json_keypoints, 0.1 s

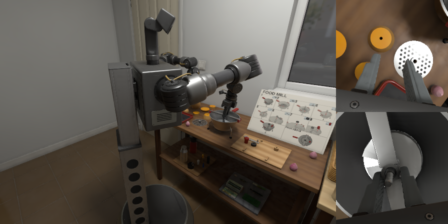R 542 37 127, -7 16 -99, 90 43 1, 25. L 497 281 175, 29 -25 -92, -64 -76 0, 34. Base. Camera -153 -835 623, 28 87 -41, 95 -32 -2
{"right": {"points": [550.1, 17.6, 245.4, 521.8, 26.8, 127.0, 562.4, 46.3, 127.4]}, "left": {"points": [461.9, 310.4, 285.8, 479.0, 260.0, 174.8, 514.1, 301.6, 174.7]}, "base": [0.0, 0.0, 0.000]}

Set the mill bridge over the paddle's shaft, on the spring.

{"right": {"points": [551.0, 18.3, 235.3, 527.7, 29.7, 117.0, 556.9, 43.8, 117.1]}, "left": {"points": [463.4, 310.8, 285.1, 480.3, 260.1, 174.2, 515.4, 301.8, 173.9]}}
